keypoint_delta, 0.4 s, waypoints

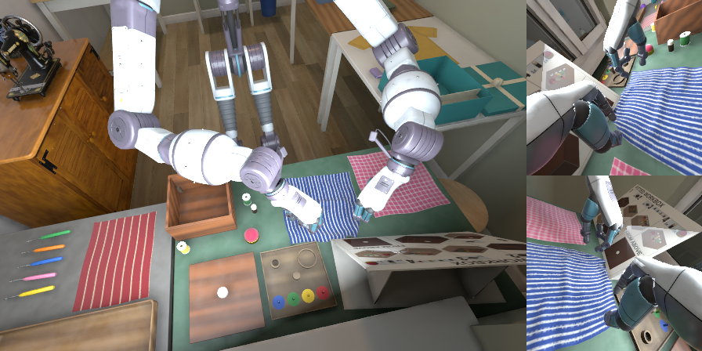R 72 682 286, 1 100 0, 84 -1 -55, 26, tips 22 26 153, 22 92 155, 8 54 92. L 260 683 319, 1 100 0, 62 0 78, 10, tips 22 -37 151, 23 -82 153, 9 -54 91. Base. Camera 745, -6 83 56, 100 7 0

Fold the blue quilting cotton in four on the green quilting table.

R493499545513501518486501481t500499500i500499500m500500500 L494500545489501522508501478t499512502i499492501m500499502
